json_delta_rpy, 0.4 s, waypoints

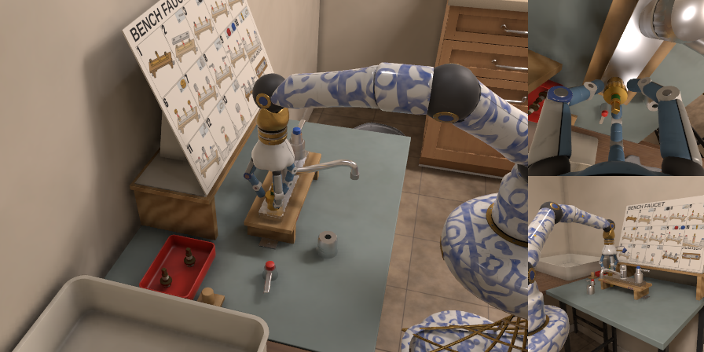R 609 52 111, -1 1 -100, -98 18 1, 39, tips 0 -28 146, 24 13 146, -23 15 146. Base. Camera 463 954 871, 14 -78 -61, -99 -17 -2

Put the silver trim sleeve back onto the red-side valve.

{"arm": {"position": {"x": -8.1, "y": 2.7, "z": 49.1}, "rotation": {"roll": 0.0, "pitch": -0.1, "yaw": 4.4}, "grip": 0.42, "thumb": {"thumb_x": 0.0, "thumb_y": -9.2, "thumb_z": 1.1}, "index": {"index_x": 8.2, "index_y": 5.8, "index_z": 1.0}, "middle": {"middle_x": -10.0, "middle_y": 4.9, "middle_z": 0.4}}, "base": {"forward": 0.2, "left": 0.1, "turn_left": 0.0}}
